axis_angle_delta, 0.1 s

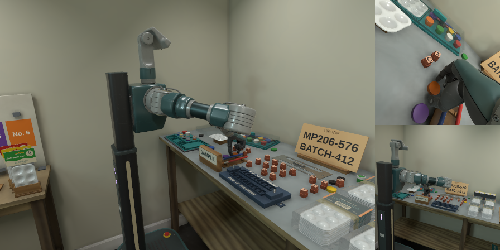R 462 -140 17, 0 0 -100, 98 17 0, 24, tips 15 20 124, 15 74 126, 7 44 74, -10 40 66, -21 39 59. Base. Camera -270 -1091 488, 42 87 -25, 90 -44 -4

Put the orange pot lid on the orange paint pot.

position: 0.0 0.0 -0.4; rotation: 0.53 -0.50 -0.68 0.2; gripper: 2.3; thumb: 0.0 0.0 0.0; index: 0.0 -0.2 0.0; middle: 0.0 0.0 0.0; ring: 0.0 0.0 0.0; little: 0.1 0.0 -0.1
base: 0.0 0.0 0.0
